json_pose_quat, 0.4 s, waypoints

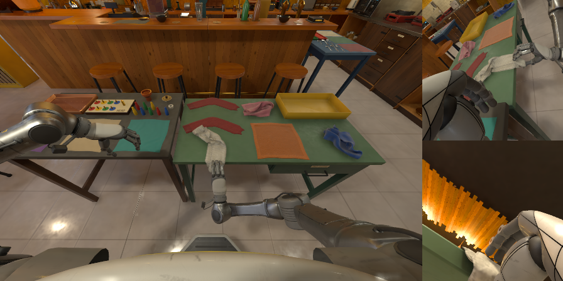R 511 -19 793, 99 5 -12, 12 1 99, 38, tips 14 22 134, 25 76 135, 6 76 135, -11 77 132. L 461 343 1000, 0 0 -100, -50 87 0, 69, tips 12 -8 134, 25 -94 135, 7 -93 135, -11 -94 131. Base. Head 0 50. Camera 131 2 1457, 64 0 -77, 0 -100 0
{"right": {"position": [0.511, -0.019, 0.793], "rotation": [0.458, 0.514, 0.543, 0.481], "gripper": 0.038, "thumb": [0.014, 0.022, 0.134], "index": [0.025, 0.076, 0.135], "middle": [0.006, 0.076, 0.135], "ring": [-0.011, 0.077, 0.132]}, "left": {"position": [0.461, 0.343, 1.000], "rotation": [0.002, -0.256, 0.967, 0.000], "gripper": 0.069, "thumb": [0.012, -0.008, 0.134], "index": [0.025, -0.094, 0.135], "middle": [0.007, -0.093, 0.135], "ring": [-0.011, -0.094, 0.131]}, "base": [0.000, 0.000, 0.000], "head": [-0.002, 0.871]}

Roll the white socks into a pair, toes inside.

{"right": {"position": [0.512, -0.019, 0.797], "rotation": [0.449, 0.522, 0.551, 0.471], "gripper": 0.025, "thumb": [0.015, 0.028, 0.134], "index": [0.025, 0.069, 0.135], "middle": [0.006, 0.070, 0.135], "ring": [-0.011, 0.069, 0.132]}, "left": {"thumb": [0.011, -0.008, 0.134], "ring": [-0.011, -0.095, 0.131]}}
